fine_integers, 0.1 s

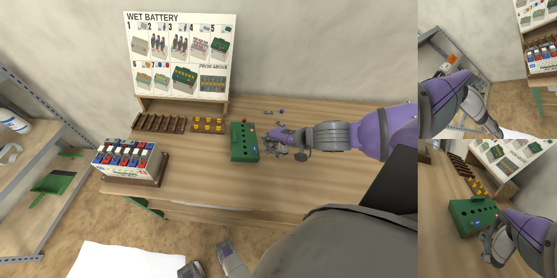R 275 -381 896, -1 0 -100, 100 2 -1, 6, tips 18 32 106, 18 61 108, 6 45 63, -10 42 56. L 331 398 1095, 0 0 -100, -100 0 0, 96, tips 15 12 123, 21 -106 124, 4 -106 125, -13 -107 122. Base. Head -27 53. Camera 121 -34 1370, 53 -28 -80, -46 -89 0
27523,-38119,89644,-21914,-22424,47,605,1779,3176,10646,1814,6072,10782,646,4489,6263,-993,4225,5590,33084,39823,109544,-22216,22199,-27,9600,1505,1199,12309,2109,-10566,12424,398,-10619,12530,-1255,-10690,12154,0,0,0,-4795,9314

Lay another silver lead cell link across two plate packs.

31308,-34339,90844,-22648,-21801,5,0,1769,3516,10477,1849,5588,10593,648,4495,6259,-991,4229,5583,33087,39825,109533,-22219,22204,-34,9600,1502,1196,12309,2112,-10563,12424,398,-10617,12530,-1257,-10692,12153,10,13,0,-4786,9303
